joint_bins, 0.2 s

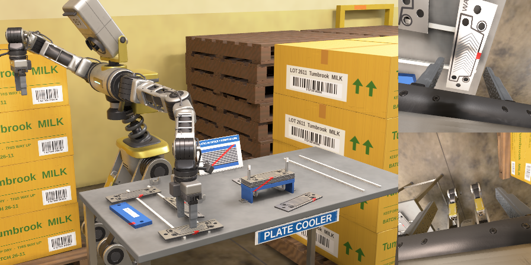R joints 122 25 -94 95 -60 98 -110, 397 -69 328, 0 0 -100, 0 -100 0, 110. L joints 101 104 -119 42 102 -76 115, 111 774 48, 0 0 -100, 4 100 0, 74. Torso joints 388. Base. Camera 718 2009 658, -45 -86 -25, -88 47 -2

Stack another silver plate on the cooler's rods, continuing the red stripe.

128 128 128 128 128 128 128 255 136 123 102 120 144 138 123 171 128 128 128 128
